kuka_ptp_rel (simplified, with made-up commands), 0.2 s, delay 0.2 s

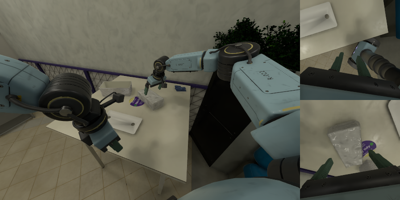R joints 105 41 -119 72 -79 56 -162, 620 -314 120, 34 6 -94, -18 98 0, 110. L joints 128 14 -119 122 -67 47 18, 311 -13 169, 4 -20 -98, -97 -26 1, 40. Torso joints 183. Camera 99 -38 479, 72 -35 -60, -44 -90 0

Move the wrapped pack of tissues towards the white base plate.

R: PTP_REL {A1 -4.67, A2 -3.00, A3 1.02, A4 -5.97, A5 0.64, A6 -2.08, A7 -2.55}
